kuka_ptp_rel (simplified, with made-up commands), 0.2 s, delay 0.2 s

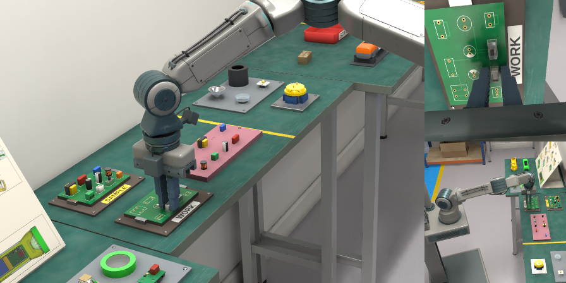R joints -154 -69 -121 80 -62 65 -33, 668 60 29, 1 0 -100, -96 27 -1, 14. Torso joints 512. Camera 228 1155 700, 27 -86 -42, -96 -27 -7

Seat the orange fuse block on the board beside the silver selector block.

PTP_REL {A1 0.48, A2 1.09, A3 0.85, A4 0.03, A5 0.77, A6 1.14, A7 -0.45}
